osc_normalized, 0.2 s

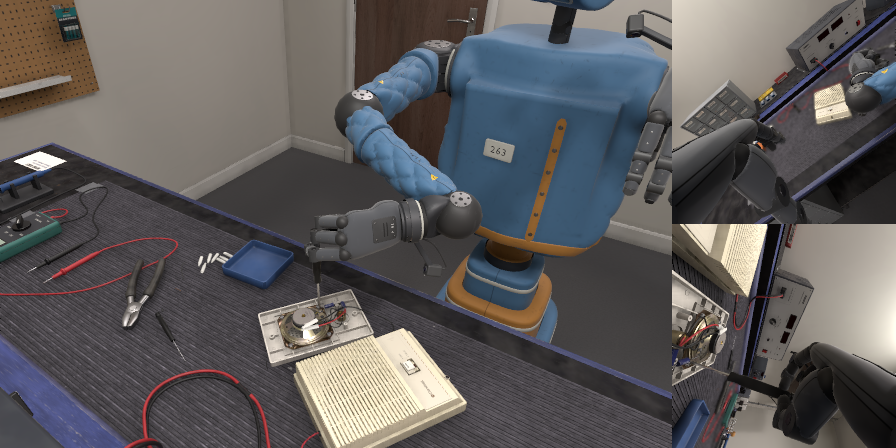R 652 -186 144, 8 -96 -28, 96 0 26, 0, tips 18 34 108, 25 55 109, 6 45 63, -14 43 56. L 439 202 280, 0 0 -100, -100 0 0, 96, tips 17 13 122, 29 -106 123, 6 -107 125, -18 -107 121. Camera 1105 159 548, -69 -46 -55, -55 83 0

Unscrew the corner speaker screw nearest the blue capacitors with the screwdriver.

[0.002, -0.001, -0.001, -0.001, 0.002, -0.005, 1.00, 0.000, 0.000, 0.000, 0.000, 0.000, 0.000, 0.000, 0.000, 0.000, 0.000, 0.000, 0.000, -0.001, -0.002, 0.001, 0.000, 0.000, 0.000, -1.00, 0.000, 0.000, 0.000, 0.000, 0.000, 0.000, 0.000, 0.000, 0.000, 0.000, 0.000, 0.000]
